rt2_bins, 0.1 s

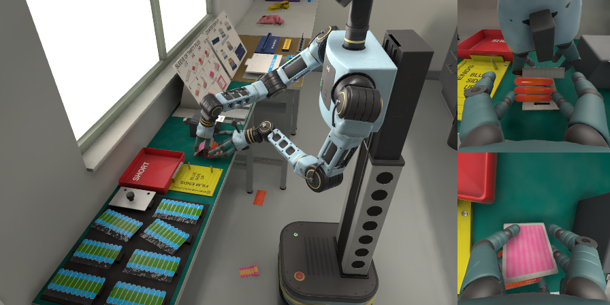R 571 -77 833, 27 -19 -94, -3 -98 19, 40, tips 19 -28 131, 19 28 131, -19 28 131, -19 -28 131. L 504 -50 847, 92 -5 -39, -6 -100 -2, 112, tips 19 66 131, 19 -66 131, -19 -37 132, -19 38 132. Base. Camera 335 1083 1675, 9 -79 -60, -100 -8 -3

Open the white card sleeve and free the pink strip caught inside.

0 128 128 128 128 128 128 162 128 128 128 128 128 128 128 128 128 128 128 128 128 128 128 128 128 128 0 128 128 128 128 128 128 128 128 128 128 128 128 128 128 128
